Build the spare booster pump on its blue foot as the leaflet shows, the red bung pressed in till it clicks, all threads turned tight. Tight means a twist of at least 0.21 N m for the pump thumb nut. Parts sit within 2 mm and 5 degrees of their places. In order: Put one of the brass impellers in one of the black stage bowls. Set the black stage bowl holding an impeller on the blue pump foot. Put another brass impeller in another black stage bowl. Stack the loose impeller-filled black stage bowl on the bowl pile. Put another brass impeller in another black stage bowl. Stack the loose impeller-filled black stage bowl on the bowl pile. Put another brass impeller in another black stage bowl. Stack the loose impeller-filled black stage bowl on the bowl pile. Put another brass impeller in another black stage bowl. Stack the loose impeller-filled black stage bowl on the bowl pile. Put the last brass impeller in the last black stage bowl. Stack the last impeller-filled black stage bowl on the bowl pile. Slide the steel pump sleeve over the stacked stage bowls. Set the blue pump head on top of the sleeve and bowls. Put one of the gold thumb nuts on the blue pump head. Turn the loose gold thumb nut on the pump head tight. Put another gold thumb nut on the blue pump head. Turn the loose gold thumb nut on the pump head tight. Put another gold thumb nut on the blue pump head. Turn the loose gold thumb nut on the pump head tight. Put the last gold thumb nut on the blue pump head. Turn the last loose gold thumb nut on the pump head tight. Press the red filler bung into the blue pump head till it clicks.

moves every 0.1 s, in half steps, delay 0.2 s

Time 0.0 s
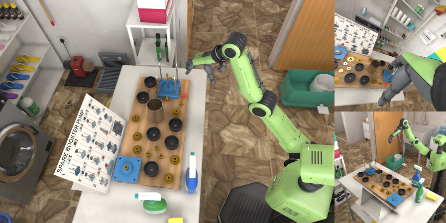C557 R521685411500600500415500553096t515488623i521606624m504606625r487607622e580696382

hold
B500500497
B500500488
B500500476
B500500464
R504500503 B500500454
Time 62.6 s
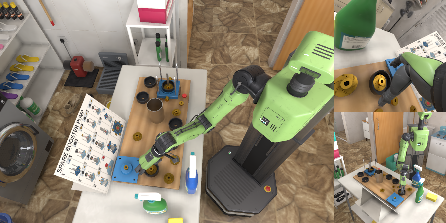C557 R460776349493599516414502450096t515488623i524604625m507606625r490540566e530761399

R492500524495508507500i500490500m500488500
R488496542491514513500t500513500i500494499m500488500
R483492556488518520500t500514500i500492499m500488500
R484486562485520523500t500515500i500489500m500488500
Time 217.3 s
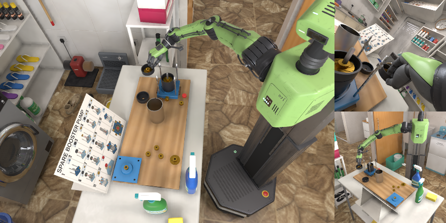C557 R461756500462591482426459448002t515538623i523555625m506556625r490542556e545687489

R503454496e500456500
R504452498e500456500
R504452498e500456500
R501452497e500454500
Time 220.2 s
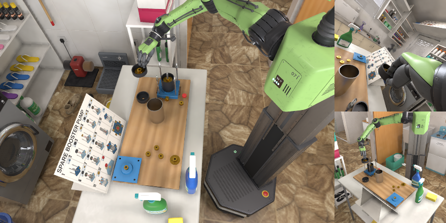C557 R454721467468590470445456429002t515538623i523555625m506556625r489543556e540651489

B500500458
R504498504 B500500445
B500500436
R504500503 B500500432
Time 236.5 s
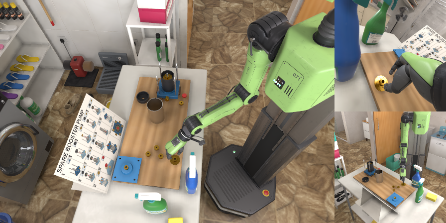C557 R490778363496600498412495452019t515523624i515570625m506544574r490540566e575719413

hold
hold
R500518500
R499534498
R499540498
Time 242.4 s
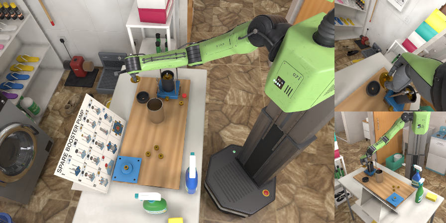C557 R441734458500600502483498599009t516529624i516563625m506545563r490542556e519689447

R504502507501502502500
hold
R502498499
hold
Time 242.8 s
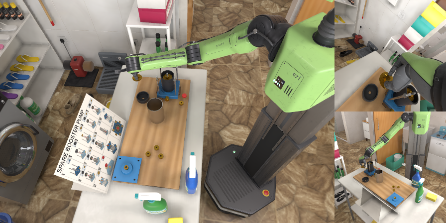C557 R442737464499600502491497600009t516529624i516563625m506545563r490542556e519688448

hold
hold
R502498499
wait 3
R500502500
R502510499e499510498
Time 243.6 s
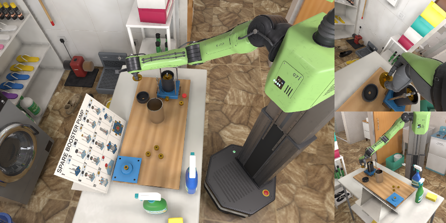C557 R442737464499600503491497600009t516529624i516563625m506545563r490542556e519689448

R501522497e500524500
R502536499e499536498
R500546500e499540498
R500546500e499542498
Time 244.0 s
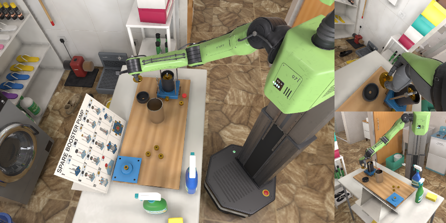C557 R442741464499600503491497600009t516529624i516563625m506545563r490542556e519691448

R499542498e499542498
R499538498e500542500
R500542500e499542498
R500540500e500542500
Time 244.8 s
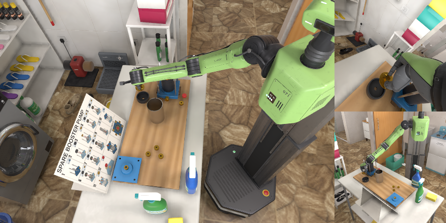C557 R442760464499600502491498600009t516529624i516563625m506545563r490542556e519709447

R500538500e500540500
R499538498e497540499
R499538498e497540499
R500540500e500540500
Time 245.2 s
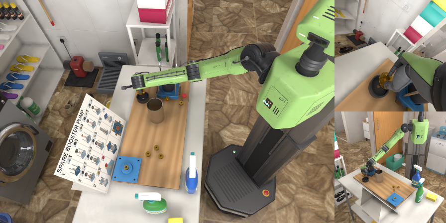C557 R442770464499600502491498600009t516529624i516563625m506545563r490542556e519720447

R500536500e498540501
R500526500e498538501
R500512500e498524501
hold
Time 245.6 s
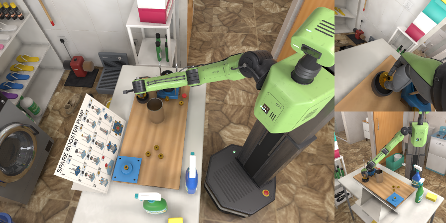C557 R442777464499600502491497600009t516529624i516563625m506545563r490542556e519727447

R502498499500500500500
hold
hold
hold
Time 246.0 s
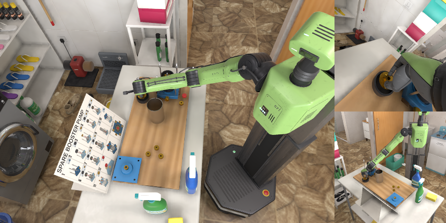C557 R442778464499600503491497600009t516529624i516563625m506545563r490542556e519729448

hold
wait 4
R500504500502494499500
R502508499502488499500
R504514500504482498500
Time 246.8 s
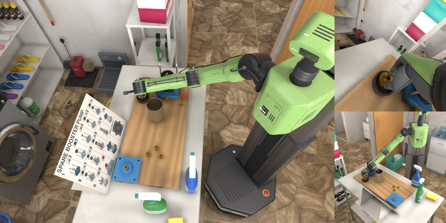C557 R442779464499600503489497599009t516529624i516563625m506545563r490542556e520730448

R504520500504478498500
R503526501502480499500
R500526500500484500500
R499520498500490500500
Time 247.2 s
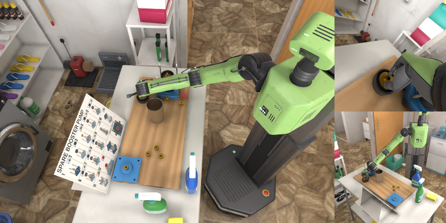C557 R443782464500600505477495597009t516529624i516563625m506545563r490542556e522731450

R499510498
hold
hold
hold
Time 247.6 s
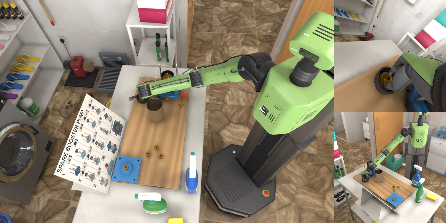C557 R443786464500600505471495595009t516529624i516563625m506545563r490542556e524732450

R500500500t500505499i500495499
Rt501500500i500499500
Rt500498500i500501500
Rt500498500i501502500
hold
Ri500501500
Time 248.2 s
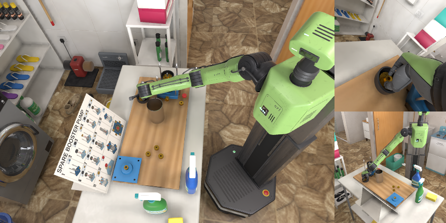C557 R443786464500600505471495596011t516528624i516564625m506545563r490542556e524732450

hold
Rm500500501
Ri499502500m500499505r500499505
Rt499499500m500499506
Rm500500506r500500506
R500492500500502500500m500498504r500499505
R500476500500510500500m500499504r500499505
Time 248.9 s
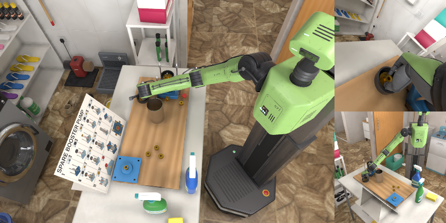C557 R443786464500600505471495596013t516527624i515567625m507544567r490541560e524732450

R499462498500516500500m500499503
R499454498500518500500
R502462499500514500500m500501502
R502476499500510500500
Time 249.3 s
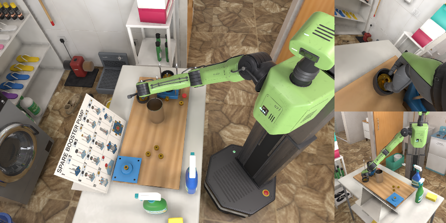C557 R443780464500600505479495598014t515526624i515568625m507542572r490540566e521730450

R503490501
hold
hold
hold
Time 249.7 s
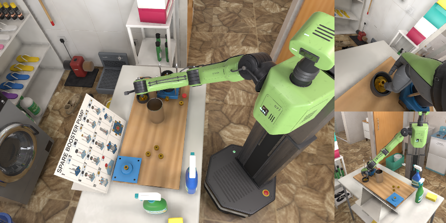C557 R443775464500600505485495599014t515526624i515568625m507543573r490540566e520729450

Rt500498501i500502501m500500502
Rt499491502i500512502m499501510
Rt499478502i501523502m498514535
Rt500469499i504530499m497541547
Rt501471497i507525497m499558538
Ri507516497m502544518
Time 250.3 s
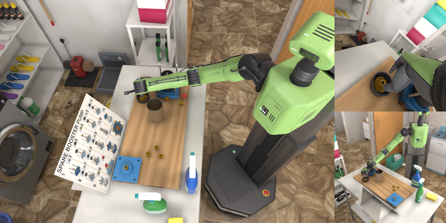C557 R443775464500600505485495599039t514512626i516585628m505548597r490540566e520729450

Rt500491498i505507498m502525502
Rm502511499
Rm500507500
Rm500504500
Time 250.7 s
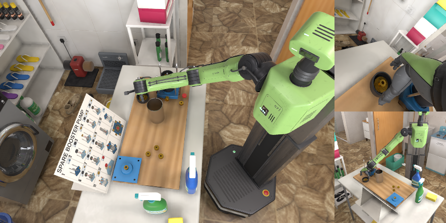C557 R443776464500600505485495599096t515489623i523604625m506599626r490540566e520729450

hold
B500500502
B500500512
B500500527
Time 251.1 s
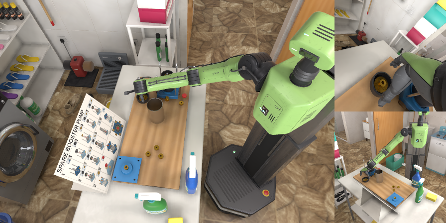C557 R443776464500600505485495599096t515487623i524604625m506606625r490540566e520729450

R498498496 B500500542
B500500555
R500498496 B500500565
B500500570
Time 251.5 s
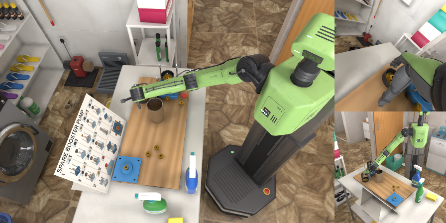C557 R436775448500600505476495597096t515487623i524604625m506607625r490541566e516729443

B500500572
B500500571
B500500566
B500500557
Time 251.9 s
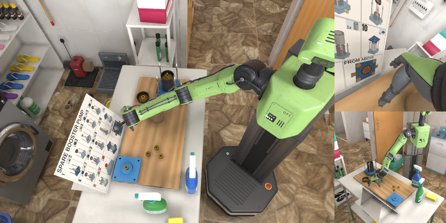C557 R426775410499600505456495590096t515487623i524604625m506607625r490541566e506729423

B500500545
B500500530
R499500503 B500500515
hold
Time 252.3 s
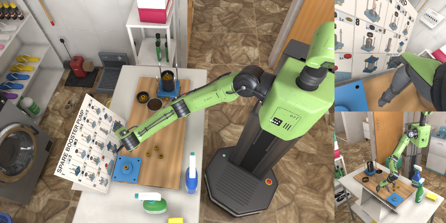C557 R424775381498600505442495582096t515487623i524604625m506607625r490541566e500729404

R499502503
hold
hold
hold
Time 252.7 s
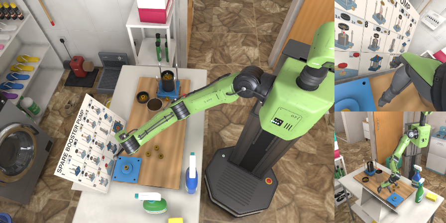C557 R424775379498600505441495581096t515487623i524604625m506607625r490541566e500729401

hold
hold
R500504513502504499500t500508501i500497500m500496500
R499508530504510498500t500516501i500489500m500488500
R500514554508518498500t500516501i500489500m500487500
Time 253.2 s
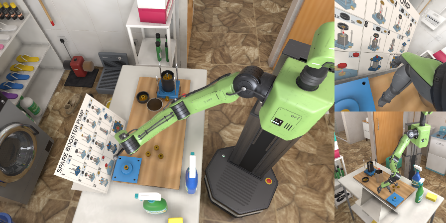C557 R424776379498600505441495581096t515487623i524604625m506607625r490541566e500729402

R502518571511524499500t500513500m500488500
R505520585513528498500t500513500i500491499m500488500
R508518590514530497500t500514500i500488500m500488500
R510514591515530499500t500514500i500488500m500488500
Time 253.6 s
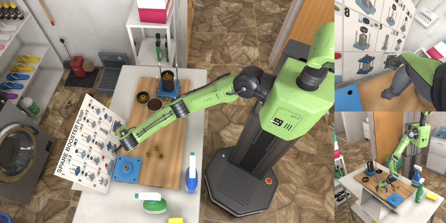C557 R424779392500599511454490588071t515506624i524592625m506592625r490541566e499728404

R513510592515530499500t500511500i500488500m500488500
R516508593515530499500t500509500i500488500m500488500
R517504592516530501500t500508500i500488500m500488500
R523500589516530501500t500509500i500488500m500488500
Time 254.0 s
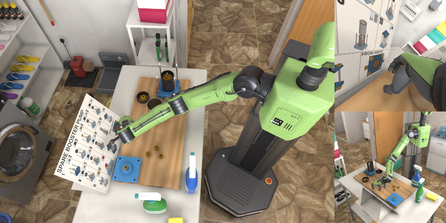C557 R426782409505598520472482594043t515520624i524578625m506578625r490541566e498726407

R526498590516530501500t500501500i500499500m500499500
R527494589517530503500t501507498i500496499m500497499r500500498
R530492586517528503500t500499500i500499500m500499500r500499500
R533488582517528503500t500504499i500495499m500496499r500500499
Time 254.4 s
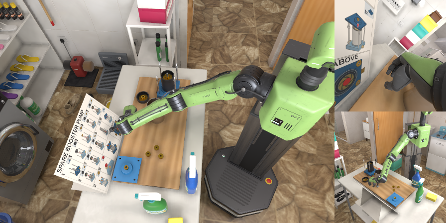C557 R431782432510595530496470595023t515528624i524566625m506566625r490541566e497723411

R533486578517526503500t500506499i499495499m500495499r500500498
R527486562514520502500t500499500i500501500m501500500r500500501
R523488545510516502500t500502500i500499500m500499500r500500501
R515494526507510501500t500497501i501501501m500500501r500500502
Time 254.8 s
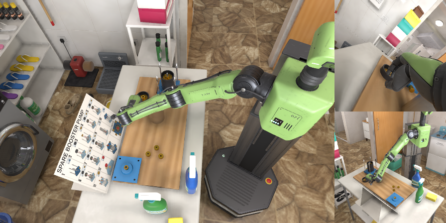C557 R437780448515591539514459590015t515532623i523562625m506563624r490540564e496721413

R508496512t500501500m500499500
Rt501506498i500498499m500497499r500500498
R501498502500500500500t500499500i499500500m500500501r500500501
Rt500498501i500501500m500501501r500500501
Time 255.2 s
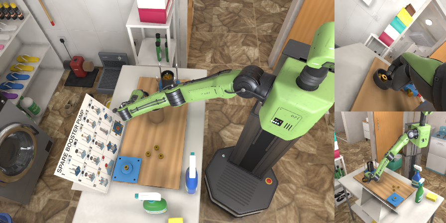C557 R440779455518589542521455587015t515532624i524562625m506562625r490540566e496720414

hold
hold
hold
hold
R503514496500494500500
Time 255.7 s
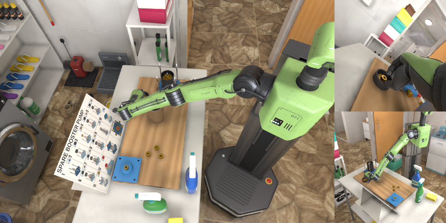C557 R440779455518589542521455586016t515532624i524563625m506562626r490540566e496720415

R504530496500490500500
R505536497500488500500
R504530498500488500500
R502520499500490500500
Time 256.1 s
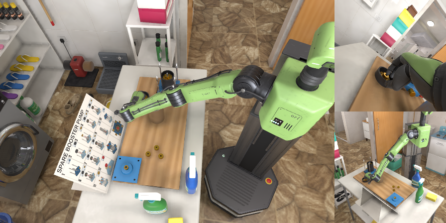C557 R441783454516589543517455587016t515532624i524563625m506563626r490540566e497721415

R502512499
hold
hold
Rt500504500i500497500m500495500
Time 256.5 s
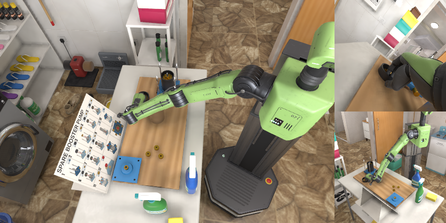C557 R441787454513589544512455588016t515532624i524563625m506563626r490540566e499724416

Rt500505500i500496500
Ri500496500m500494500
Rt500504500i500496500
Rt500502499i499500500m500499499r500500499
Rt500506498i499499499m500498498r500500497
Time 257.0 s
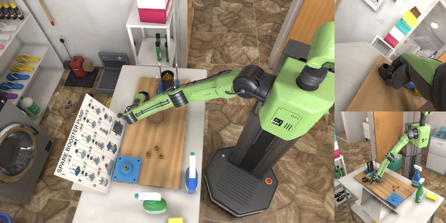C557 R441787454513589544512455588008t515535624i524559625m506558626r490540566e499724416

Rt500504498
Rt500503499i500499500r500500497
Rr500500497
hold
